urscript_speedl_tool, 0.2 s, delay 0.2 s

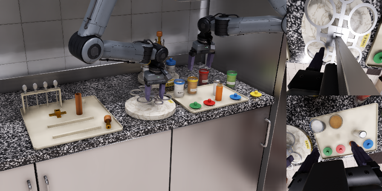R 272 502 1536, -7 98 16, 91 0 42, 94. L 53 596 1382, -4 99 10, 93 0 36, 56. Base. Camera 1522, 0 39 92, 100 -1 0

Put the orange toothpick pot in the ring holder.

speedl(in_tool([-0.043, 0.098, 0.021, -0.25, 0.10, 1.09]), a=5) # right
rq_move(109) # right
speedl(in_tool([-0.026, -0.161, -0.129, 0.22, 0.26, -0.02]), a=5) # left
rq_move(104) # left
set_base([0.000, 0.000, 0.00])
